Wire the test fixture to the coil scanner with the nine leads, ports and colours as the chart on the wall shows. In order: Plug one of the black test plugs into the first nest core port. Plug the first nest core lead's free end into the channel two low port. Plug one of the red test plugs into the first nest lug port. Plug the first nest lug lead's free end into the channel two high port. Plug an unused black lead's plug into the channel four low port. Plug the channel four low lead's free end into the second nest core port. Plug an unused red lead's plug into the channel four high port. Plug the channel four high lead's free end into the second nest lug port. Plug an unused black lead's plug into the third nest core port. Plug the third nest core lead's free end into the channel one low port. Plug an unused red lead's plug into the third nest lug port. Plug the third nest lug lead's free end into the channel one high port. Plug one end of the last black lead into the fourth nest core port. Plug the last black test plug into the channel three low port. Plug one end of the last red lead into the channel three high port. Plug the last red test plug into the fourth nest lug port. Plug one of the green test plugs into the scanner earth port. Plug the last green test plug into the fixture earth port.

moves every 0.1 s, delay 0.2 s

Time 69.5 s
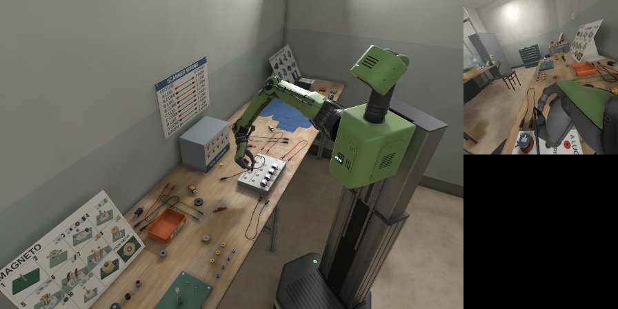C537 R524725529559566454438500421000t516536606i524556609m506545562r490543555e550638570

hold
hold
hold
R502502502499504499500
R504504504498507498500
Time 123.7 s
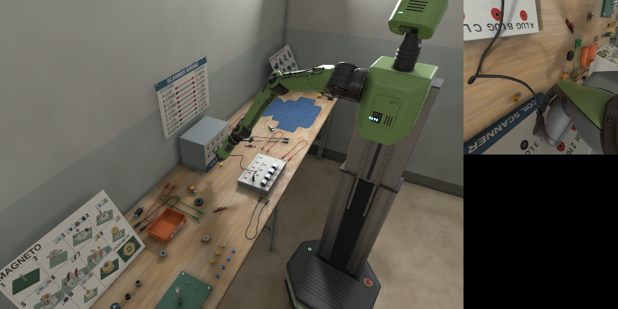C537 R480732570448556565462553424001t518535607i520557608m507545562r490543555e554632569

R497500501
R498500500
R499500501499501500500
hold
R499499500
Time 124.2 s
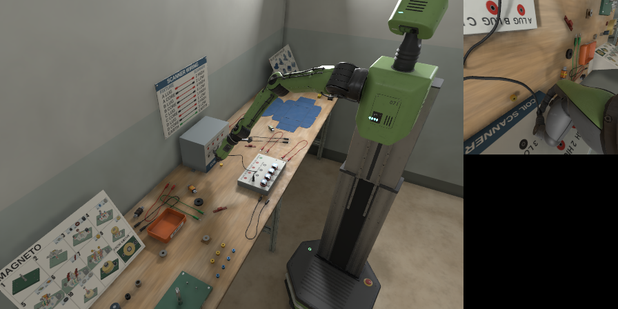C537 R478732570449557564460551424001t518535607i520557608m507545562r490543555e554633569

hold
R499500500501500500500
hold
R500500500500500500500
hold
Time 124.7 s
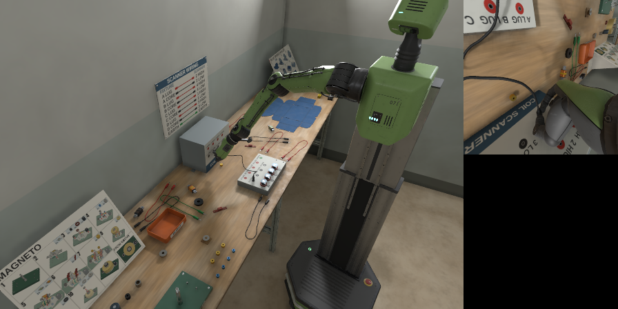C537 R478732571449556565460551424001t519535607i520557608m507545562r490543555e554633569

hold
R498500501
hold
R499500500500501500500
hold
hold
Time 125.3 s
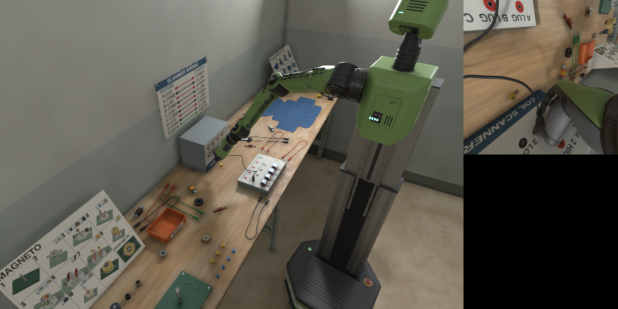C537 R477732571448556565460551424001t519535607i520557608m507545562r490543555e554633569

hold
hold
hold
hold
R499501502499500500500
R498501503499501501500
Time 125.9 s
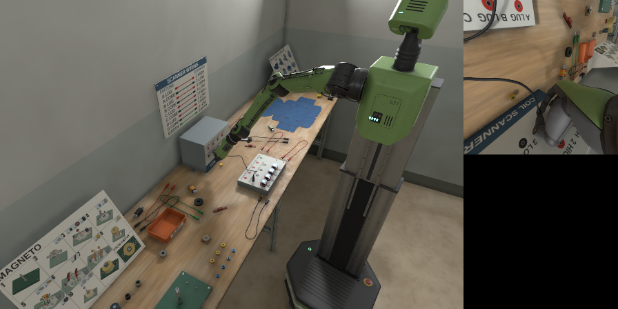C537 R477732571449556565459551424001t519535607i520557608m507545562r490543555e554634569

R497500503500502501500t501511495i501490495m500500501r500500501
R496500503t501513493i501489493
R496500504t501515492i501487492
R497500503500500500500t502516491i501485490
R497499503t502518490i501483489
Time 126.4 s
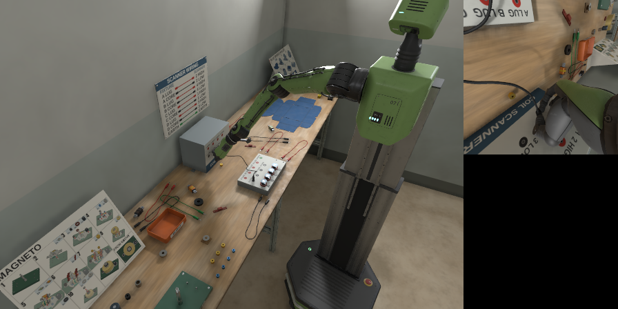C537 R476732572449556565457549424001t519535606i521557608m506545563r490543556e554635568

R497500504t503520488i504482488
R497501504500501501500i504483488
R497502504500502501500
R496502504
R495502503499501500500
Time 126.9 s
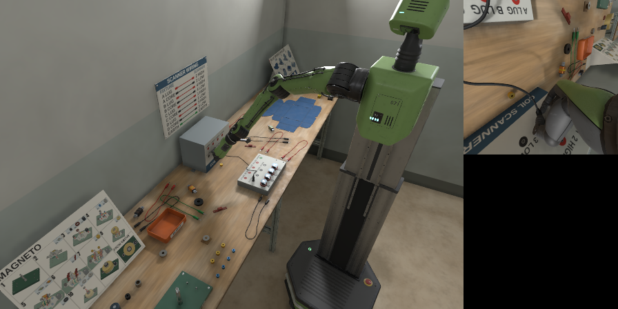C537 R476732572449556566456548424001t519535607i519556608m506545563r490543556e554636568

R495501503499500500500
R494500503501499500500
R494500504
R495500505501499500500
R495500506
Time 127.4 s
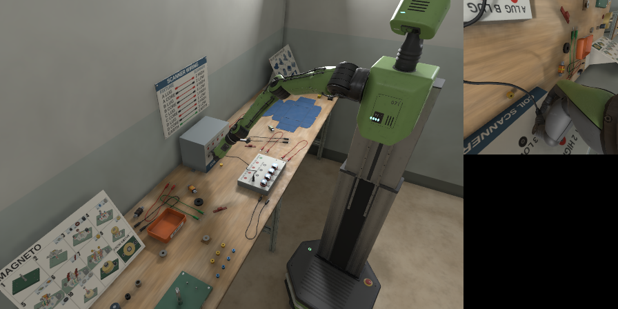C537 R475732572449556565456548424001t520535606i519556607m506545563r490543556e554636568

R495501506
R495501506
R496502505500501501500
Rt500520488i504483490
hold
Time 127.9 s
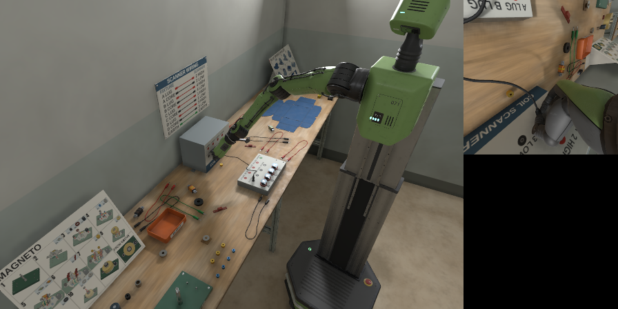C537 R475732572449556565456548424001t520535606i519556607m506545563r490543556e554637567

hold
R499501503501498499500t500511494i502491495
R501500501501497498500t501500500i500499500
R501501501501498499500t501498500i500501500
Rt500496501i499503499
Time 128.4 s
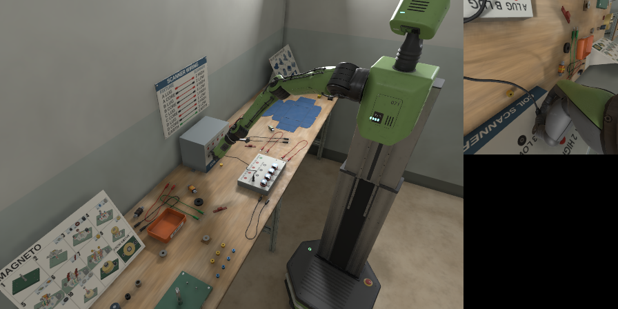C537 R475732572448556564458549424001t520535606i519556608m506545563r490543556e554635568

Rt500495501i499505500
Rt499494501i499507500m500499503r500499502
Rt498498499m500499507r500498506
R500498499t498499499i499505500m500498507r500497507
R501490495501500499500t498499499m500500506r500498506
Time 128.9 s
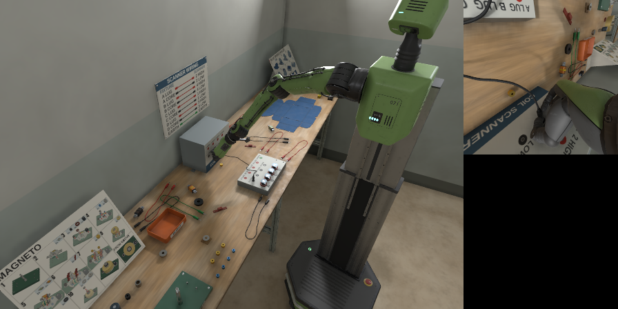C537 R475732573448556565458549424011t519528607i518563607m507544566r490542558e554636568

R502482489502501499500m500500505r500499504
R508478480503503498500i500501500r500500503
R515477473505504499500
R521480471506505500500
R526483472506505502500e475473483
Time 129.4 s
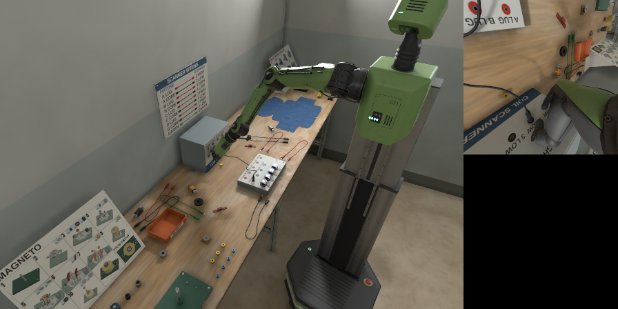C537 R478723565451553569457554427013t517527606i517566608m507543574r490540566e545621567

R531485474507504503500e480481484
R535485476506503504500
R538484477505503504500
R536482479505504505500
R519479488505507508500
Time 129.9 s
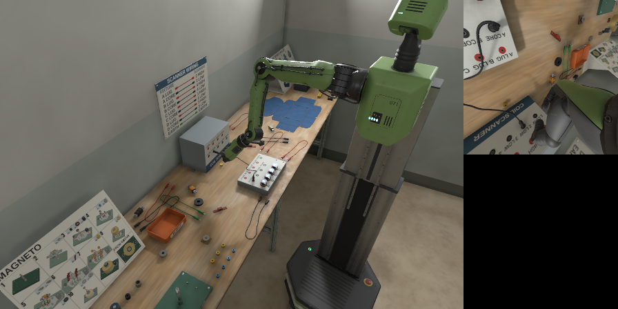C537 R495714550453543577449558436013t517527606i517567608m506543574r490540566e536612560

R500476498506510512500
R486475506506512514500
R477475509506512514500
R473472508507512514500
R473469507507512513500
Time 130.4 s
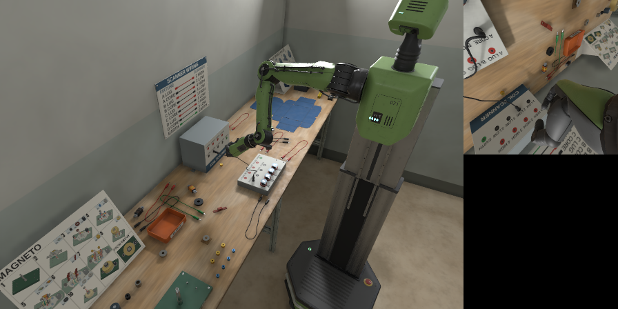C537 R495701550461525588427550453013t517527606i517567608m506543574r490540566e542619564

R474466505507512513500
R475464504506512513500
R478465503505512511500
R482468502505511509500
R487474502504509507500
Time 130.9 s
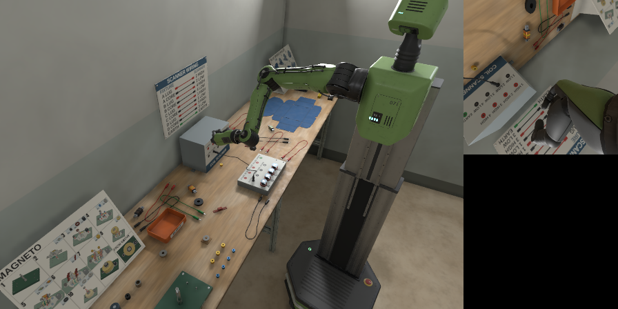C537 R482683552479508597409534478013t517527606i517567608m506543574r490540566e541624561

R492480502503506505500
R496489501
R499496500501501501500
hold
R501500500500500500500
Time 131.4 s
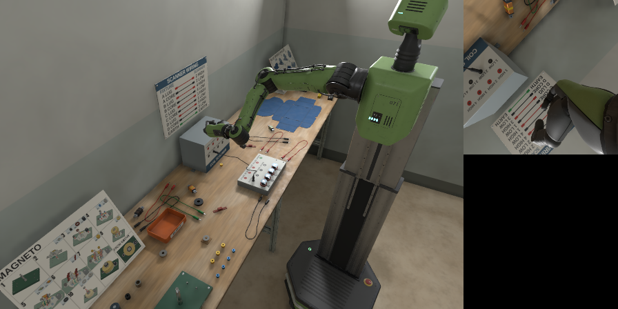C537 R478674553489503599405528488013t517527606i517567608m506543574r490540566e539624559

hold
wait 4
B500500505
B500500519
R500499499 B500500537
R500499497 B500500548
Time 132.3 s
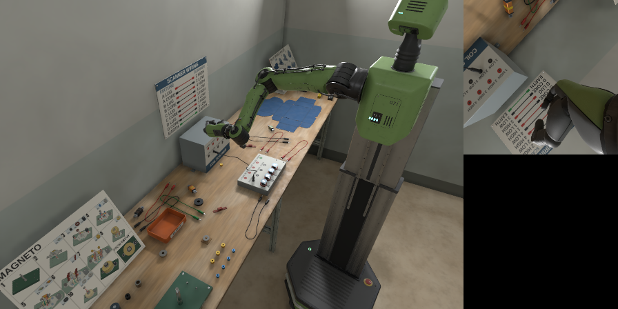C537 R478674551488503599405528488013t517527606i517567608m506543574r490540566e538624557

B500500549
B500500539
B500500520
B504500505
R500500503 B513500499
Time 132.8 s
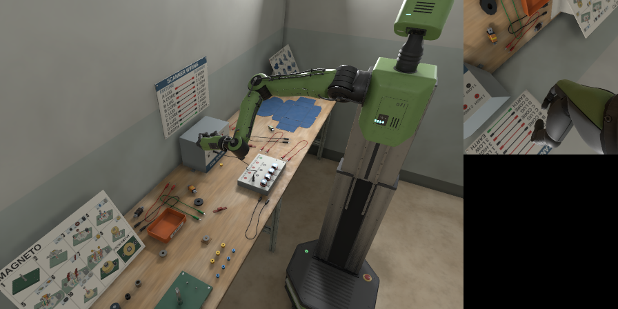C537 R471674523473503596408528473013t517527606i517567608m506543574r490540566e530624540

B525500499
B536500500
B546500501
B554500502
B560500502
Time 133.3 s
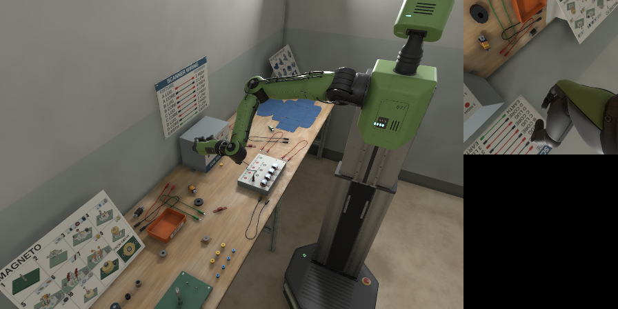C537 R465674513472503596408528473013t517527606i517567608m506543574r490540566e523624527

B563500502
B565500503
B564500503
B561500502
B556500502
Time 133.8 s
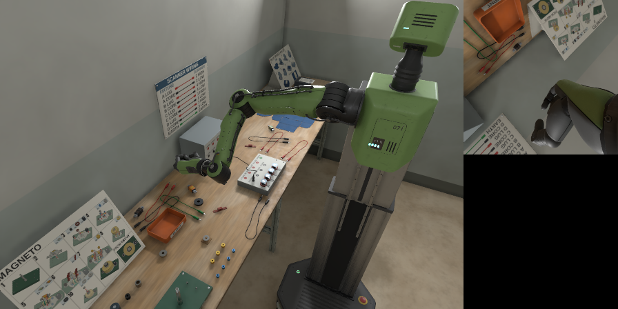C537 R449674481472503596408528472013t517527606i517567608m506543574r490540566e507624495

B549500502
B540500502
B529500501
B518500500
B507500498
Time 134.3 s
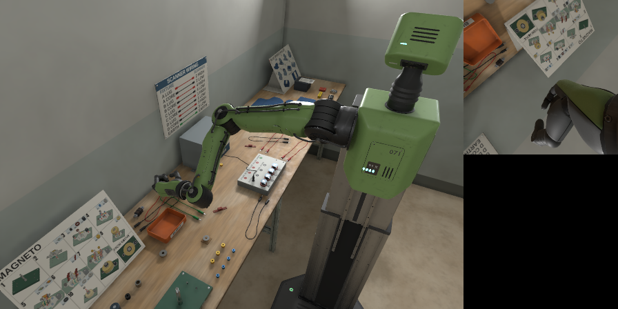C537 R437674456471503596408528471013t517527606i517567608m506543574r490540566e495624473

B501500489
B499500474
R501500502 B500500457
R500501501 B500500444
R500501501 B500500435
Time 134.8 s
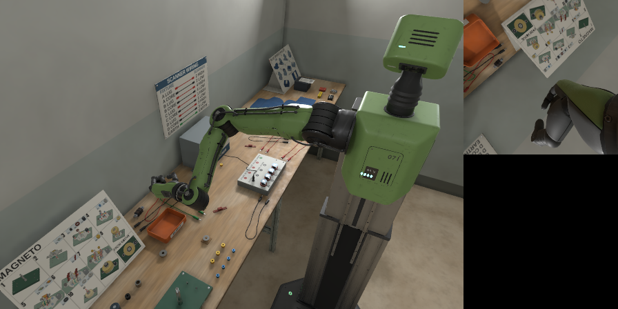C537 R438674462476503597407528476013t517527606i517567608m506543574r490540566e498624479

B500500433
B500500435
B500500443
B500500455
B500500470
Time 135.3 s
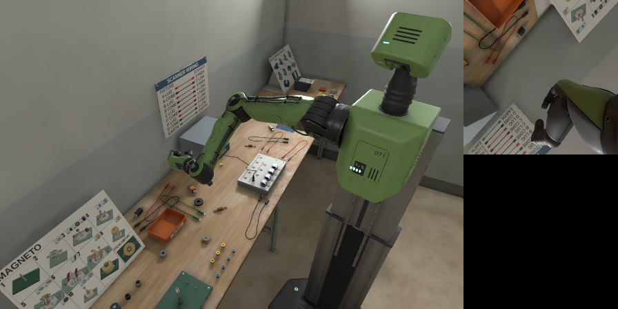C537 R451674504500503600404528499013t517527606i517567608m506543574r490540566e514624505

R499499498 B500500486
R499498498
hold
hold
R501500500
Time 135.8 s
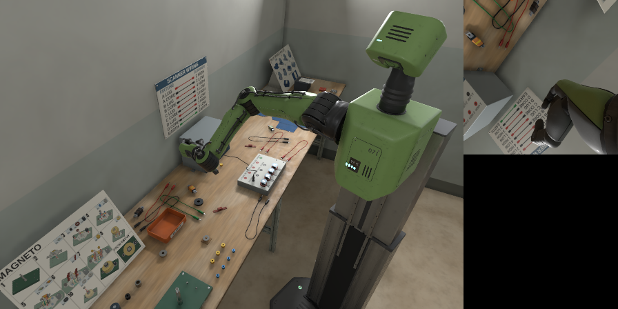C537 R457674515507503600404528506013t517527606i517567608m506543574r490540566e519624510

hold
hold
hold
R500501499
R500504500e500504500
R500509500e500510500
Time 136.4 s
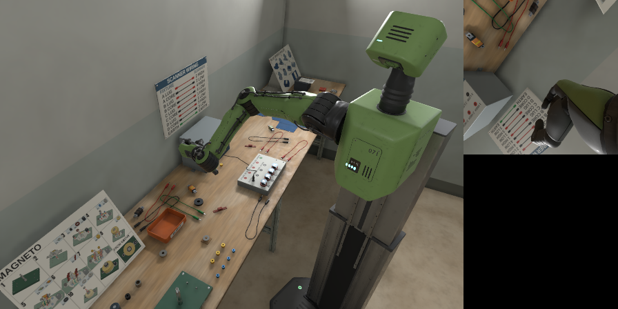C537 R457674515507503600404528506013t517527606i517567608m506543574r490540566e519624510

R500514500e500515500
R500519499e500518500
R500524499e501522500
R500528499e501524500
R500526499e501524500
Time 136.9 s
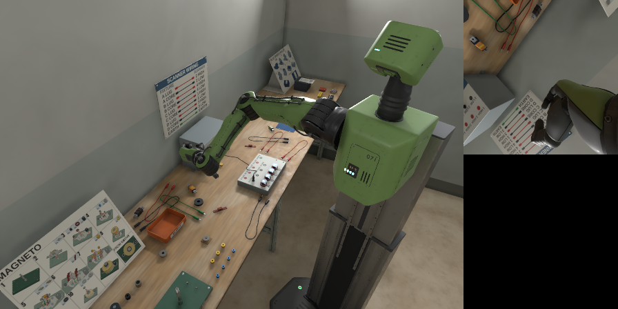C537 R458682515507503600404528506013t517527606i517567608m506543574r490540566e519633510

R499524499e501523500
R499523499e500522500
R499522499e500522500
R500523499e500522500
R500524499e500522500
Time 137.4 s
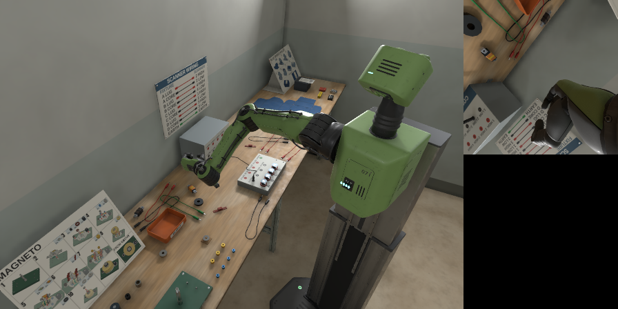C537 R458695515507504600404529505013t517527606i517567608m506543574r490540566e519646510

R500524499e500522500
R499522499e500522500
R499523499e500522500
R500523499e500522500
R500523499e500522500
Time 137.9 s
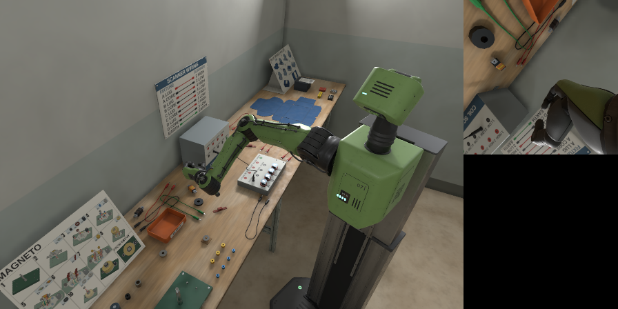C537 R457707515507504600404529505013t517527606i517567608m506543574r490540566e519658510

R500522499e500522500
R499523499e500522500
R499523499e500522500
R500522499e500522500
R500519499e499521500
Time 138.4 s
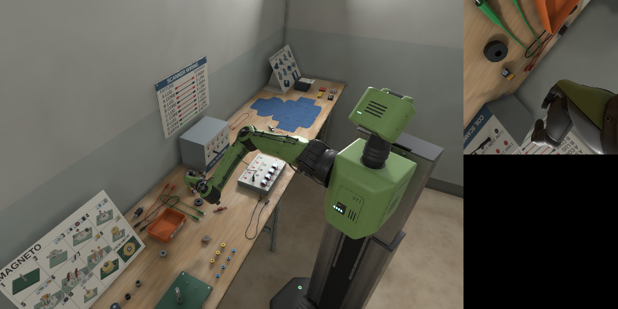C537 R457720515507504600404529505013t517527606i517567608m506543574r490540566e519671510

R500515499e499518500
R500510499e499511500
hold
hold
hold
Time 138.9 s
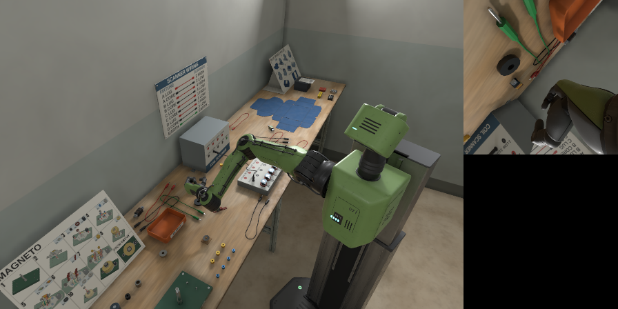C537 R457728514507503600404528506013t517527606i517567608m506543574r490540566e518679510

hold
R492500504498503503500
R482499509495505506500
R475499512492507508500
R472500514490509509500
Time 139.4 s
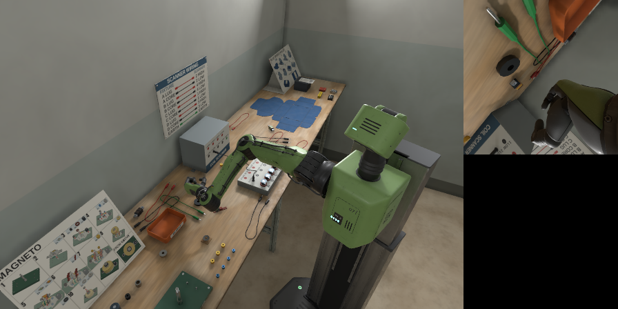C537 R455728516510506599404525508013t517527606i517567608m506543574r490540566e518680509

R472500515489509510500
R473501515489509510500
R474502514488508509500
R475503513487508509500
R476504511487508510500
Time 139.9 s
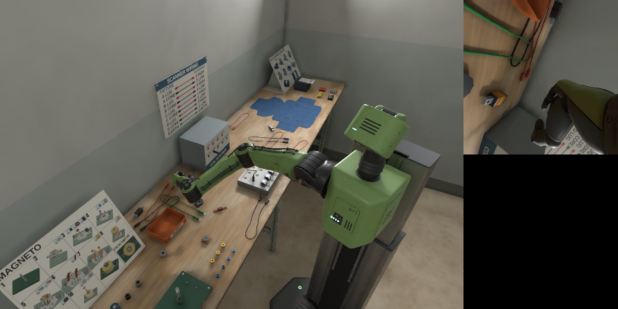C537 R441729523524528593403512521013t517527606i517567608m506543574r490540566e515688502

R477506509487507510500
R477508508486506509500
R478510506487504509500
R482516503488502508500
R486522502490501507500
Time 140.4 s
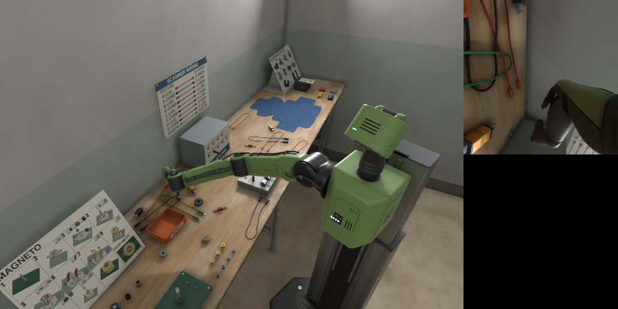C537 R428733528530555578406503533013t517527606i517567608m506543574r490540566e508692492

R491523501492499505500
R496519500495499503500
R499512499498499502500
hold
hold
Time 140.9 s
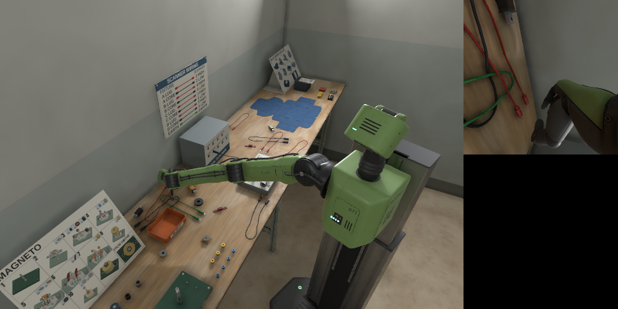C537 R423744528525568569406500534013t517527606i517567608m506543574r490540566e506694487

hold
R500508500499498500500
R501517499499497500500
R503520499499497500500
R504518499499498500500
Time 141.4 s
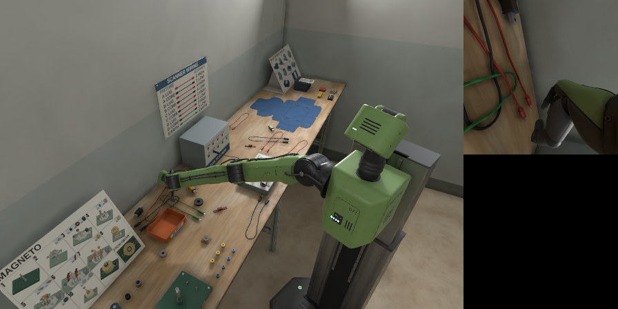C537 R423747528523569569405500532013t517527606i517567608m506543574r490540566e507696487

R504514498499499500500
R504509498
R503505499
hold
hold
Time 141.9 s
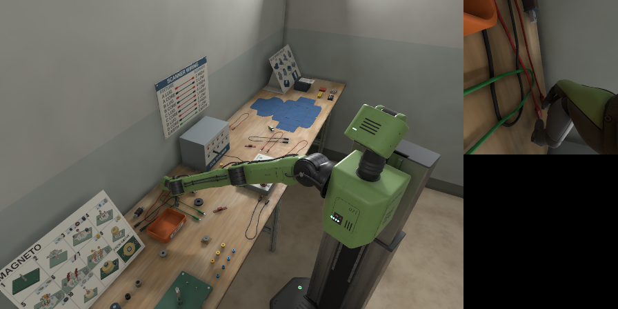C537 R425755528521570568404500530013t517527606i517567608m506543574r490540566e509698487

hold
R501501499
R502503499
R502504499
R501504500
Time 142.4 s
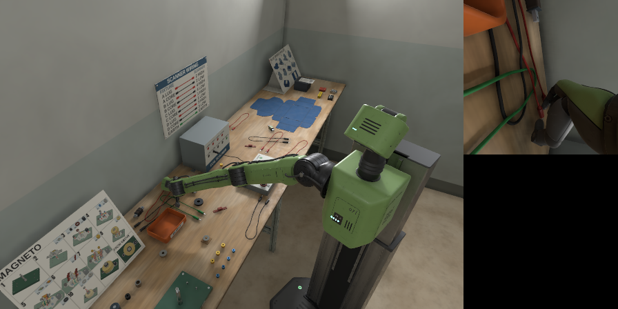C537 R425755528521570568404500530013t517527606i517567608m506543574r490540566e509698487

R501504500499500501500
R500505500
R500500500500500500500
hold
hold
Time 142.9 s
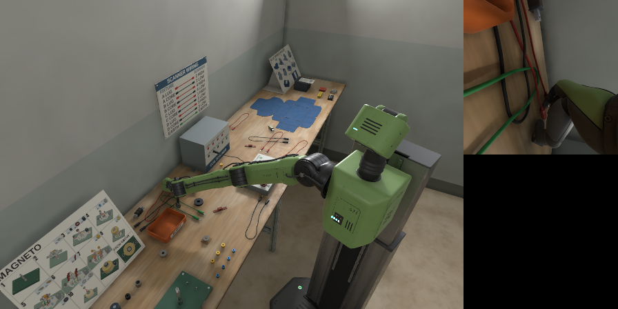C537 R426756527521571568404500529013t517527606i517567607m507543574r490540566e509699487

hold
hold
Rt501500501
Rt501503501i500497501
Rt501505500i501495500
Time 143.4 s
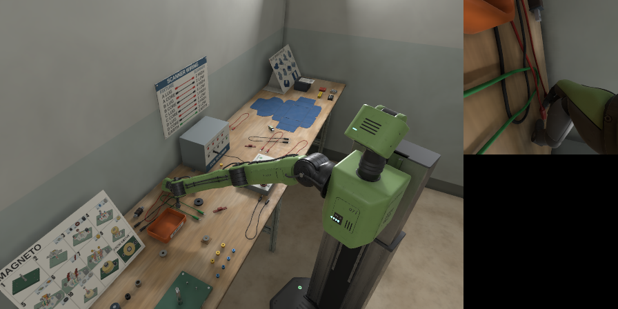C537 R425756528521570568404500529013t517527606i517566607m507543574r490540566e509699487

hold
Ri501495500
Rt500502500i500495500
Ri500495500
Rt500502500i501495500
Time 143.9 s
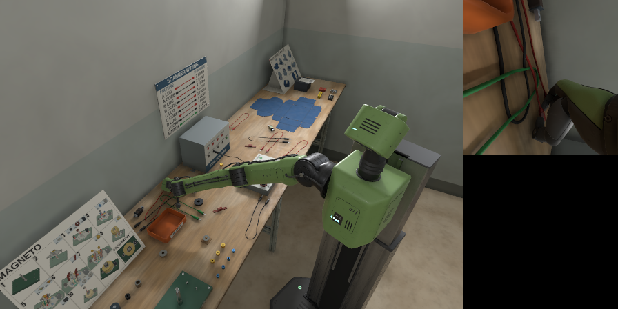C537 R425756528521570568404500530005t518532606i518561608m507543574r490540566e509699487

Rt500503500i501495500
Rt500502500i500499500
Rt501505497i501494496m500500499r500500499
Rt501512493i502488492m500500497r500500497
Rt503517489i504483488
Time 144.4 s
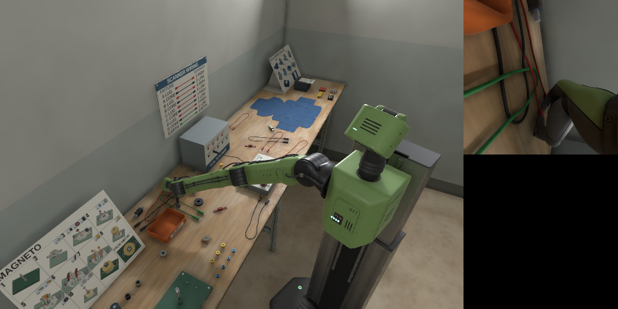C537 R425756528521570568404500530001t517534606i518557608m507543574r490540566e509699487

R501501499t502517490i503483489m500500497r500500497
Rt502518490i503482489m500500497r500500497
Rt502518489m500500497
Rm500500497r500500497
R500497500i504482488m500500497r500501497e500496500
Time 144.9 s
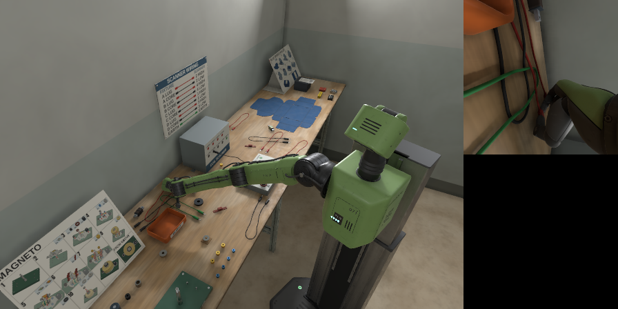C537 R425756527521570568404500530001t517535606i519557608m507544569r490540561e509699488

R500489500e500489500
R501480501t503517490i504483489m500500497r500501497e500481501
R501474500t502513493i503487492m500500497e500477501
R501471500t501508495i502491495r500501498e500476501
R501474500m500501498e500477501
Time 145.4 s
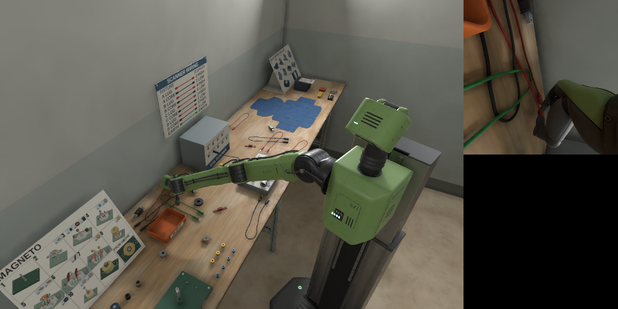C537 R425749527521570568405500530001t518534607i518557608m507544564r490542557e509692488

R501477500r500502499e500478500
R501480500e500479499
R501486500e500482498
R501494500
hold
